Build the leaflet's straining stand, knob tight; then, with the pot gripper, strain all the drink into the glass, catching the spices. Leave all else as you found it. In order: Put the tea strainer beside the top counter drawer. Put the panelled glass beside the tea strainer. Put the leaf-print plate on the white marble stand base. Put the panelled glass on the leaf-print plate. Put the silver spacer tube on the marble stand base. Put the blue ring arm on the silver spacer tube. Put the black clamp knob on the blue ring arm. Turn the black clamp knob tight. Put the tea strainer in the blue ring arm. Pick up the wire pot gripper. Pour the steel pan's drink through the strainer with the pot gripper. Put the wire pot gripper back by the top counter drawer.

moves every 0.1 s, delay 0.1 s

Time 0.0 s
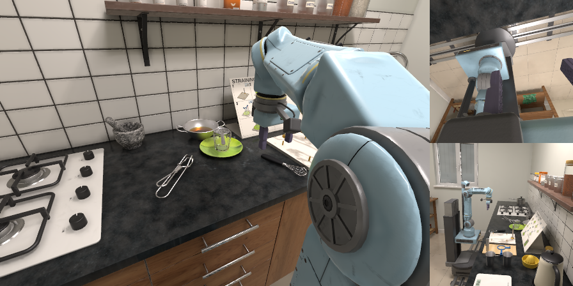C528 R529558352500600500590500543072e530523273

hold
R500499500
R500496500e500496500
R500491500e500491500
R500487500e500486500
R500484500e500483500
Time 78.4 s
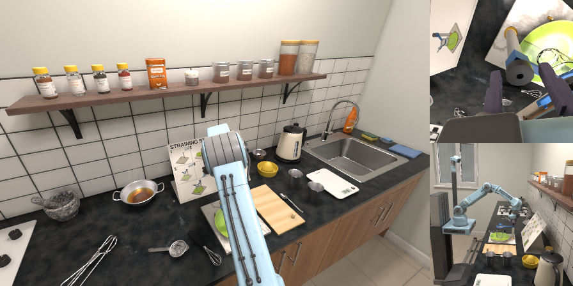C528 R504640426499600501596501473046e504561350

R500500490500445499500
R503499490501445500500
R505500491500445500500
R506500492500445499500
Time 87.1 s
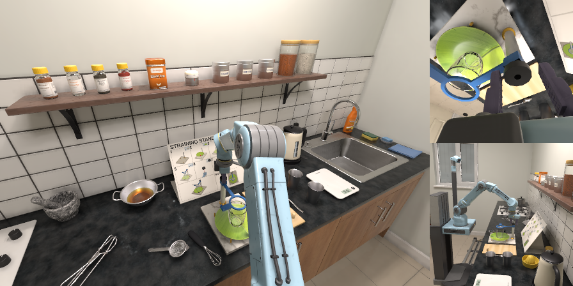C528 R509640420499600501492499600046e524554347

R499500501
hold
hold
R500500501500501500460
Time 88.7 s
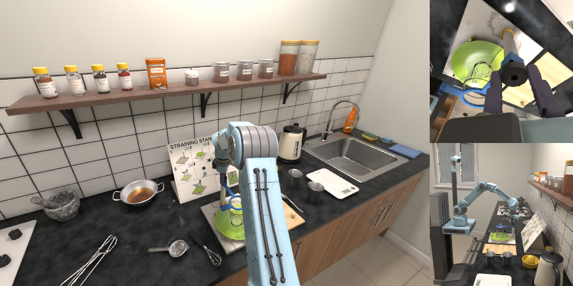C528 R508640421500600501539499592032e521555348

R494500505500555501500e477505501
R495500506499556501500
R496500507499556501500
R498500507499555501500
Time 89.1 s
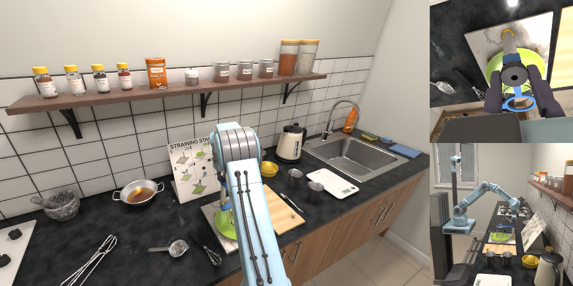C528 R506640423500600501594500533032e511557348

R499500507499554501500
R500500507500555501500
R501500506500556501500
R503500506500556502500
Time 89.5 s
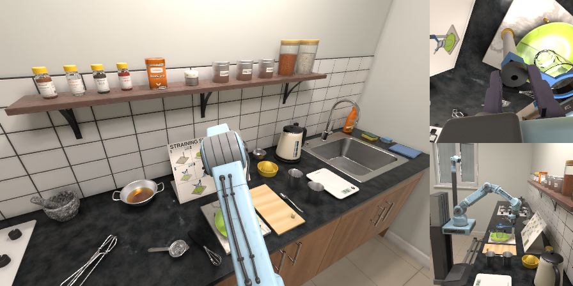C528 R506640426501600501588500453032e504561349

R503500505500555502500
R504500504500555501500
R504500502500554501500
R505500501500555501500
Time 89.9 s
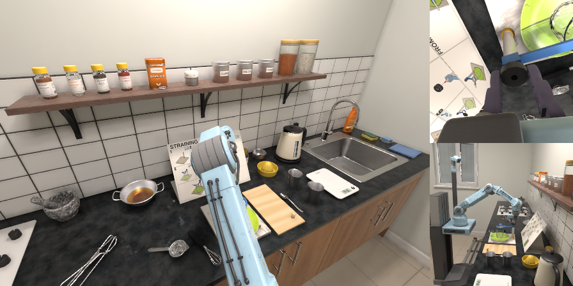C528 R509640428500600500526500403032e498565351

R505500500501556501500
R504501498501556501500
R504501497501555501500
R503501496501555501500
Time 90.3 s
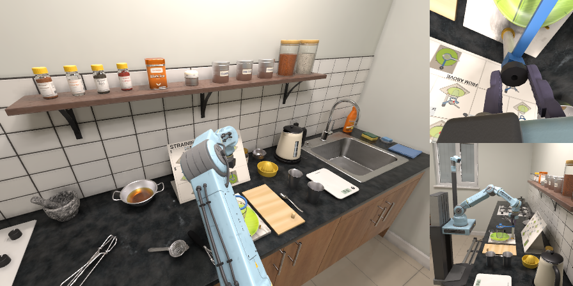C528 R512640428500600500446500416032e492569351

R502501495501555501500e480512499
R501501494501555501500
R499501494500556501500
R498501494500555501500
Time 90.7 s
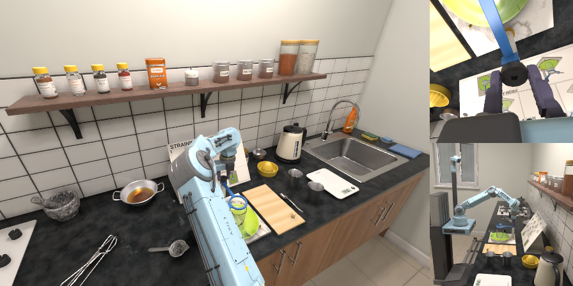C528 R513640425500600500402500482032e485573350

R497501494501552501500
R497501497501532501500
R498501500501512501500
hold
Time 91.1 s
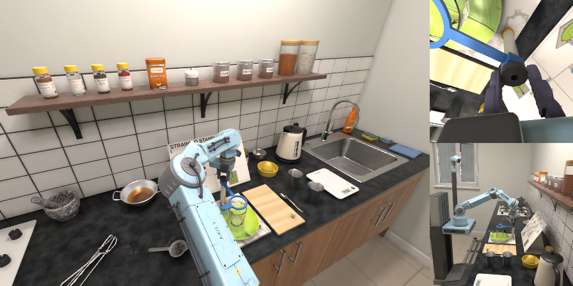C528 R513640423500600500409500541032e478579350

hold
R499501501500500501514
hold
hold
hold
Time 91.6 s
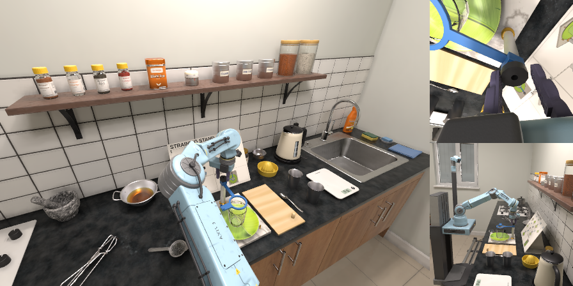C528 R513640423500600500409500542042e477579350

hold
R501501500
R503501501501491500500
R504501504500477500500
R504500506500463500500
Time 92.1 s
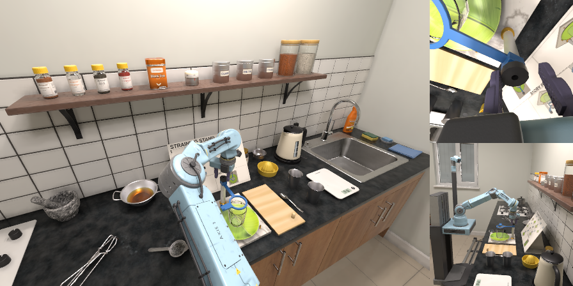C528 R513640423500600501407500537046e478578349

R502500509500452500500
R499500509500446500500
R497500509500445500500
R495499509500445500500
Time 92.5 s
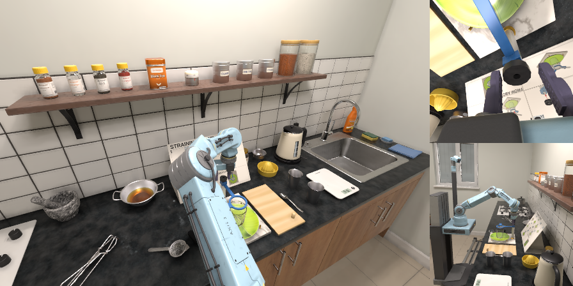C528 R514641426500600500404500472046e486573351

R493499508501446500500
R492500506501446499500
R491500504500444499500
R491500502500445500500
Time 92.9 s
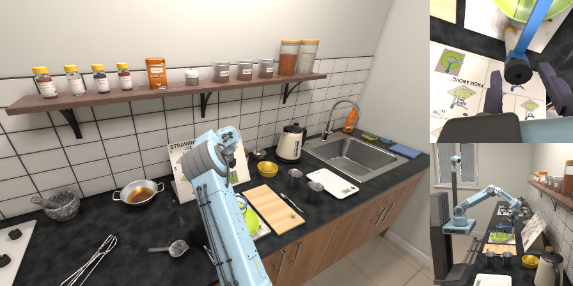C528 R511640429500600501456501410046e493569352

R490500500500446500500e509493499
R490499497500446499500
R490500496500445499500
R493500495500445500500
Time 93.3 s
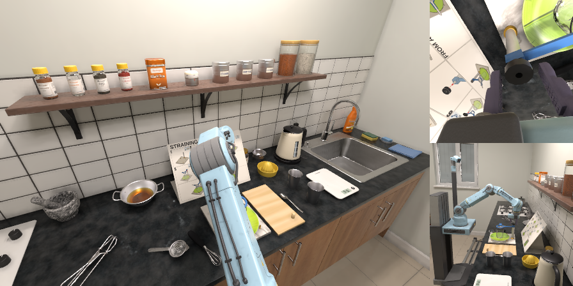C528 R507641429500600501536501407046e498566351

R493500493500445500500
R494500491500446499500
R496500490501445499500
R499500490501445500500
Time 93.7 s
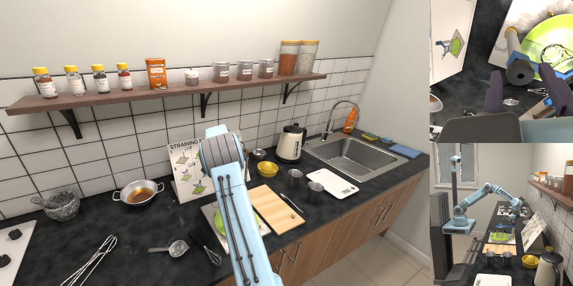C528 R504641426500600500593500463046e504561350

R502500490500445500500
R503499490500445499500
R504500491500445499500
R506500492500445500500
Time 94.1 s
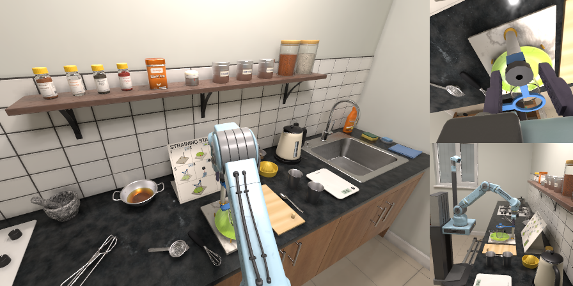C528 R504641422500600501590500543046e511557348

R509500494500445500500
R510500496501445500500
R510500498501445500500
R508500500500457499500
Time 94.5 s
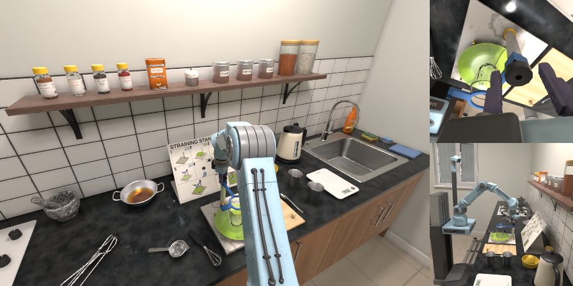C528 R508641420499600501529500596046e520554347

R503500503500480500500
R499500504
R500500502500500500500
R501500501
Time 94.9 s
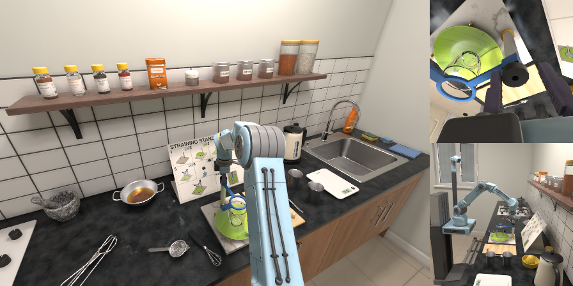C528 R509641420499600501490499599046e525555348

hold
hold
R501500501500501500460
R501500501500501500460
R501500501500500500460
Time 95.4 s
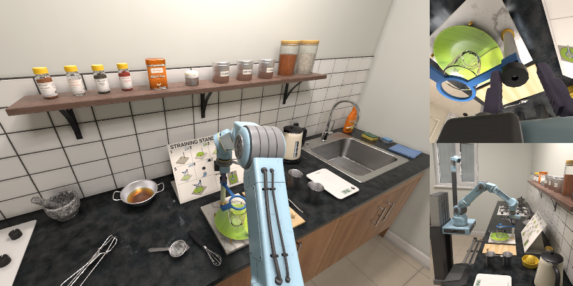C528 R509641420499600500490500600040e524555348

R500500501501500500466
hold
hold
hold
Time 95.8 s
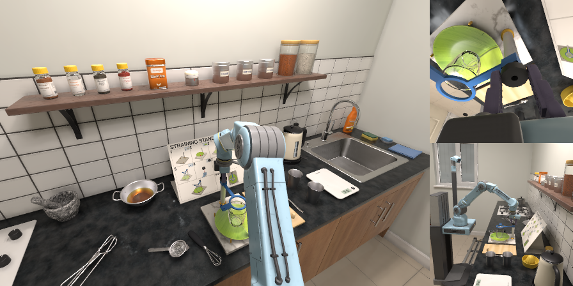C528 R509641420499600500490499599032e524555348

hold
R499500501500515500500
R496500501500530500500
R495500502500542500500
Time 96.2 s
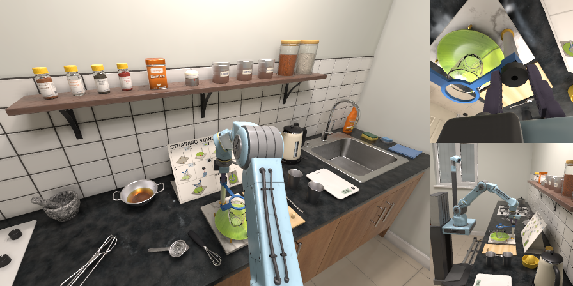C528 R509641421499600500505500600032e524555348

R494500503500549500500
R494500504500552500500
R494500504499554501500
R496500505499553501500
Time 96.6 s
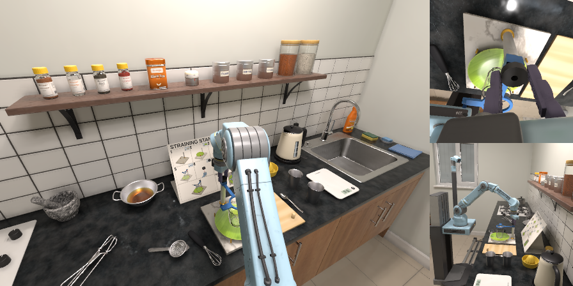C528 R506641422500600501570499571032e516556348

R496500506499553501500
R498500506499553501500
R499500506500553501500
R500500506500552501500e482509503
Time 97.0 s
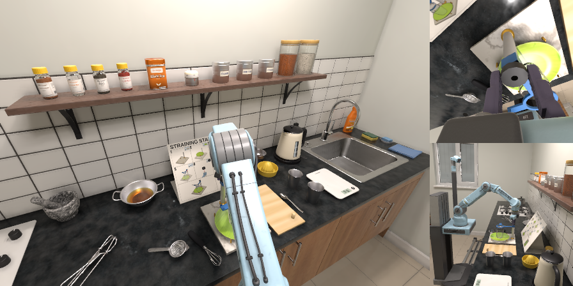C528 R505641424500600501600500509032e509559349

R501500505500552502500
R502500505500553502500
R502500504500553502500
R503500503500554502500
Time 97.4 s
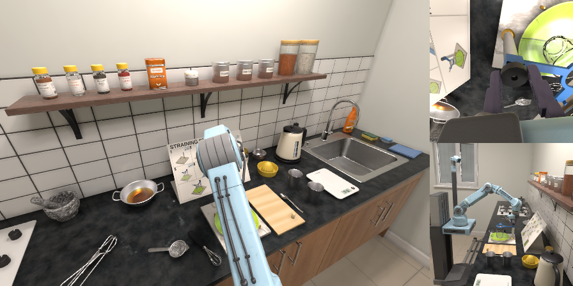C528 R507641427501600501570500428032e502563350

R503500502500553502500
R504500501500553502500
R504500500500553501500
R504501499500553501500
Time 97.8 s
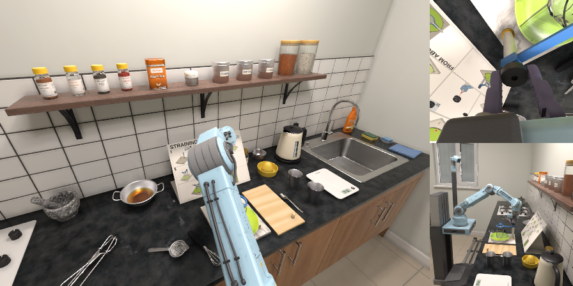C528 R510641428500600500498500400032e496566351

R503501498501552501500
R502500498501543501500
R500500499501533501500
R500501499501528501500
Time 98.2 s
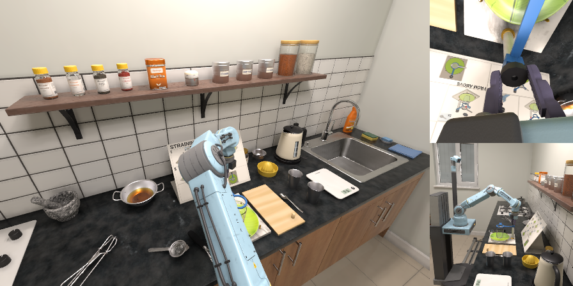C528 R512641427500600500435500424032e491569351

R499501499501527501500
R499501499501527501500e488508500
R499501499501528501500
R499501499500528501500
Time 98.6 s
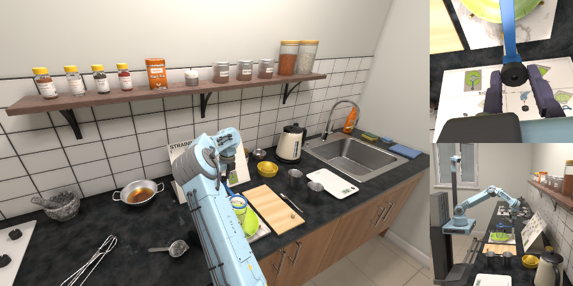C528 R513641426500600500411500454032e487572351

R499501498500528501500
R499501498500529500500
R499501496500529500500
R498501495500529501500
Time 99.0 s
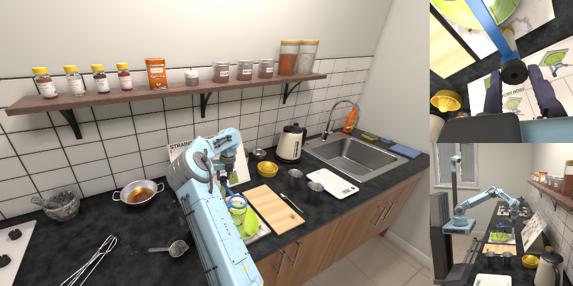C528 R513641425500600501401500487033e483575350

R498501495500528501500
R497501496500528501500
R497501496500526501500
R497501497499518501500
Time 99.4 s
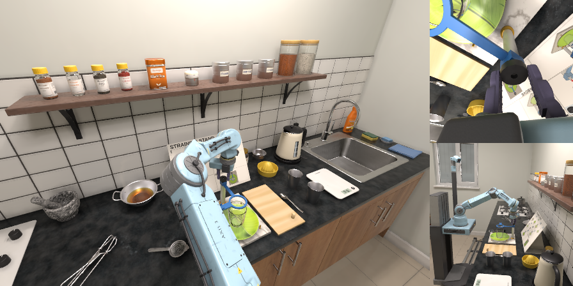C528 R513641423500600501405500531032e479577350

hold
hold
R498501499500502500514
hold
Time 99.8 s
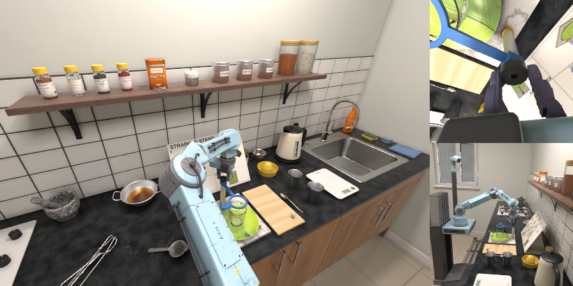C528 R513641423500600501408500540033e478579350

hold
hold
hold
hold
R499492499
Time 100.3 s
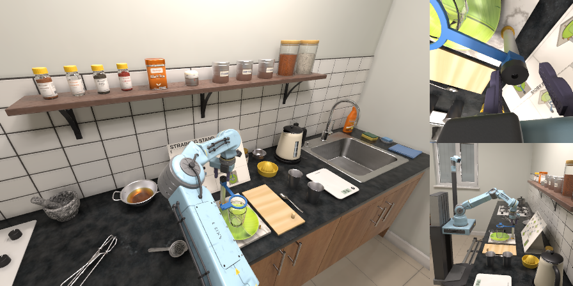C528 R513641423500600501409500542047e477579350

R498483497500498501500
R489478491500491501500
R478482483500482500500
R466498475500474500500
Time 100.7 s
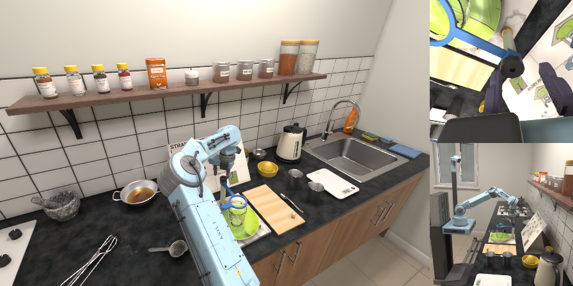C528 R511635421500600501407499537047e477575347

R460513470500470500500
R458521469500468499500
R457524468500467499500
R457524468499468500500
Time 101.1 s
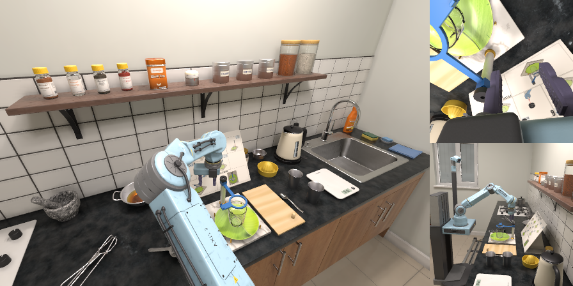C528 R495638409500600501400500495047e469567334

R458524469499469500500
R457524469500468500500
R457524468500468500500
R457524469500468500500
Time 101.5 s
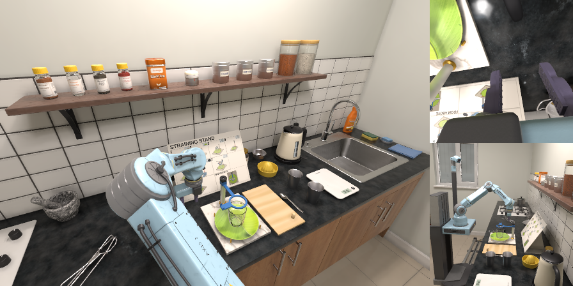C528 R477649396500600501414500449047e462564322

R457524469500468500500
R458524469500468500500
R458524469500468500500
R460522470500470500500
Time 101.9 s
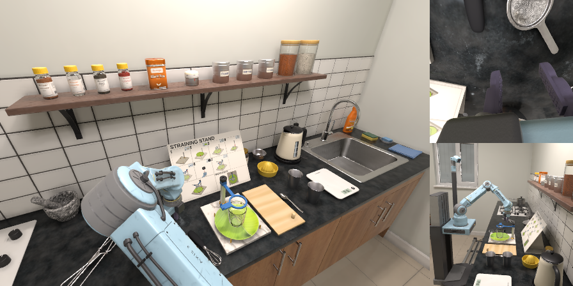C528 R458659382500600501448500414047e456564314

R463520473500473500500
R471516479500479500500
R481511486500486500500
R491505493500493500500
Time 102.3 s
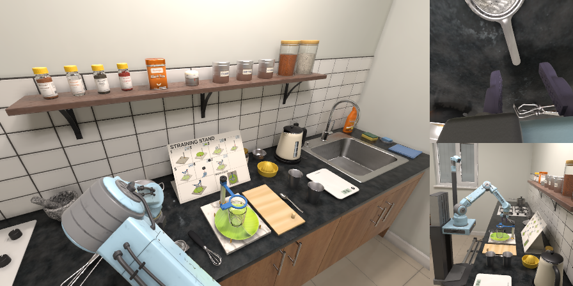C528 R443668371500600501486501401047e452565308

hold
R500500500
R500500500500500500500
R500501500500500500482
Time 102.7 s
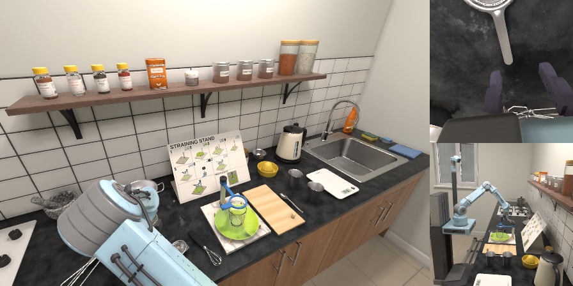C528 R440670369500600501492501400047e452566307

R501508501
R503516501499500500500
R504521501
R503521501
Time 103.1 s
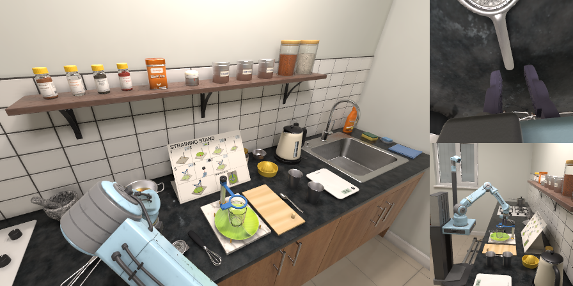C528 R441673369500600500492500400029e451568309

R501516499
R500510497
R500504497
R500501499
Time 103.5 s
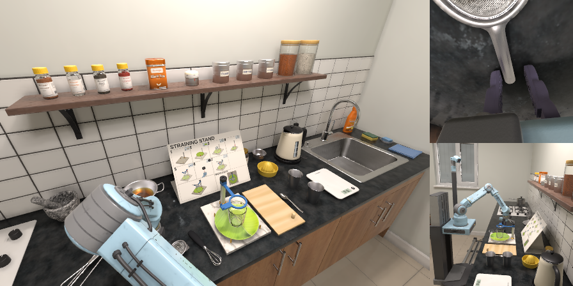C528 R441680369500600500492500400029e449571312

hold
hold
R500500500500500499472
hold
R500500500500500500500
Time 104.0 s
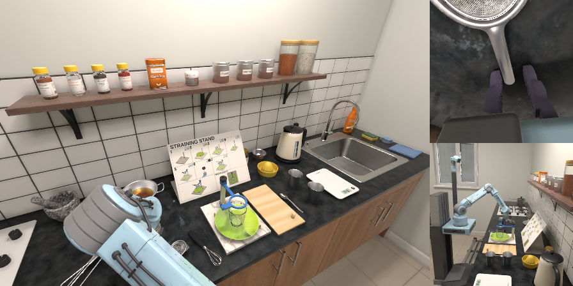C528 R441680369500600500492500400023e449572311

hold
hold
hold
hold
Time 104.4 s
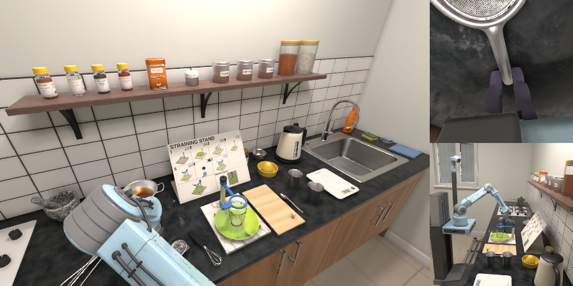C528 R441680369500600500492500400013e449572311

hold
R500488500
R502474501
R511462503500497501500
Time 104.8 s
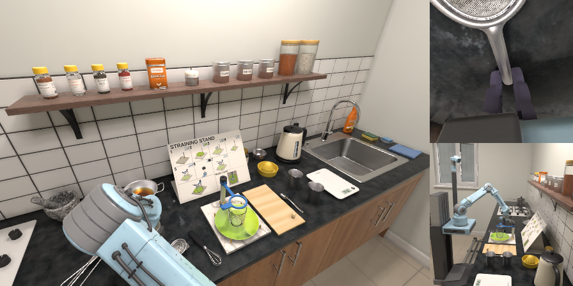C528 R442677369500600500492500400013e450570311

R522458507499494502500
R534456511499492503500
R539457513499490503500e535468505
R541458513499489503500
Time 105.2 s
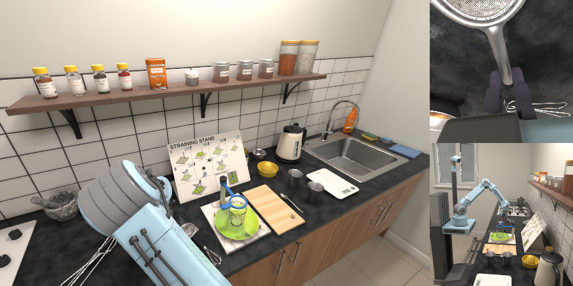C528 R452659372496600499502499400013e460557310

R543458514499489503500
R546461514499489503500
R546466515499488503500
R550474517499487504500
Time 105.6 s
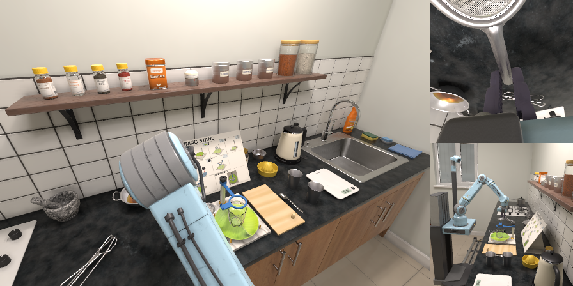C528 R471641378491600497519499402013e477545312

R553482518499487504500
R554490518500487505500
R549496516500487504500
R535503511500491503500
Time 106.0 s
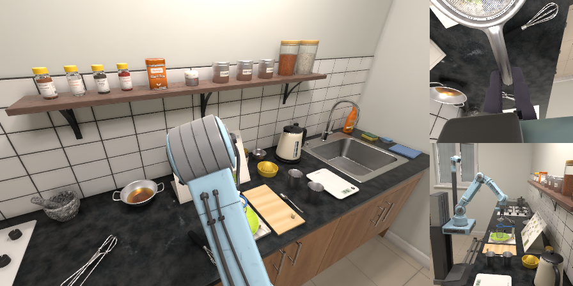C528 R494634385485599494538500408013e494540319

R518509506500495501500
R506508502500498500500
hold
R500500500
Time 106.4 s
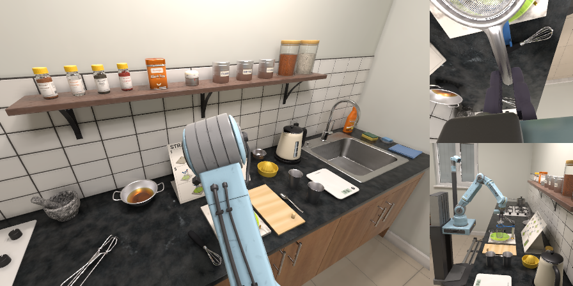C528 R501637387484598493545501410013e499541324

hold
R500501500
R500506499499501501500
R499512499499501502500
R500515500499500502500
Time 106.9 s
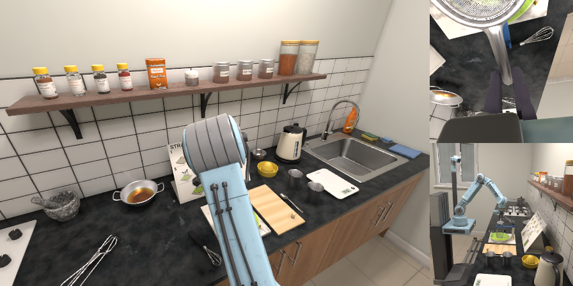C528 R501639387483598492544500410013e499542325

R500513499
R500508499
hold
hold
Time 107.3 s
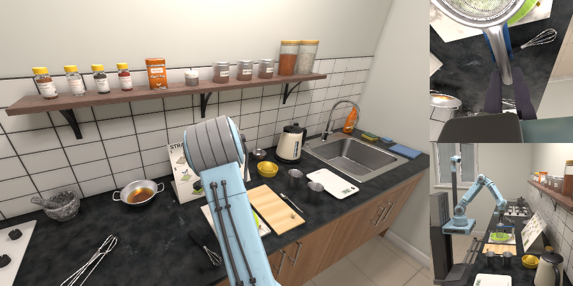C528 R501643387481598491544500410013e498544328

hold
R500503500
R501506501501500500500
R501508501
R500507500
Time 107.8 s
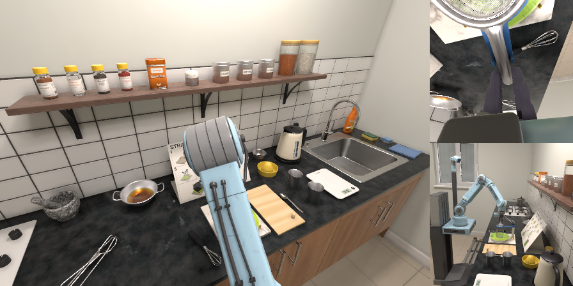C528 R501645387481598492544501410013e498544328

hold
hold
hold
R500501500500500500515
hold
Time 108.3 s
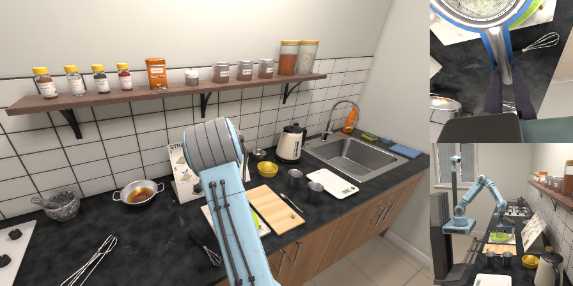C528 R501646387482598492544501410013e498545329

hold
hold
hold
hold
R499490501
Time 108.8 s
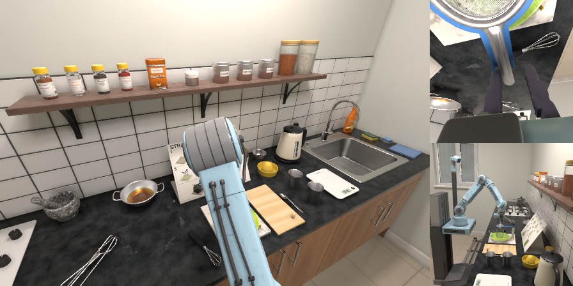C528 R501647387482598492544501410029e498545329

R496482502500499500500
R484482499501495499500
R469490495502491498500
R455502493503487497500
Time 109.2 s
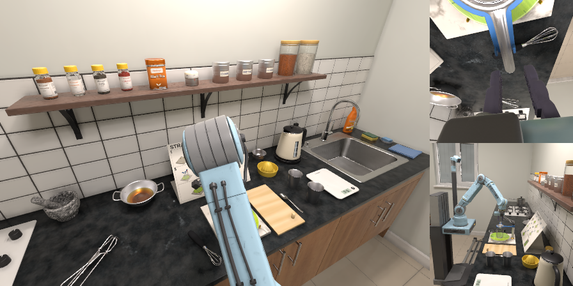C528 R498641387482598492547501412029e497543326

R448514492503484497500
R444520492503483497500
R445521491503483497500e467514495
R446520491504483497500
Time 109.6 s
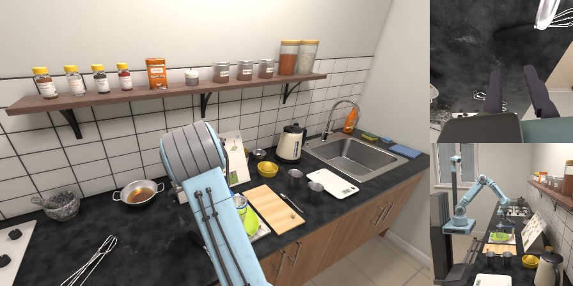C528 R477645384488599493565502424029e488545323

R444520492504483497500
R445519492503484497500
R445520491503484497500
R447520491504484497500
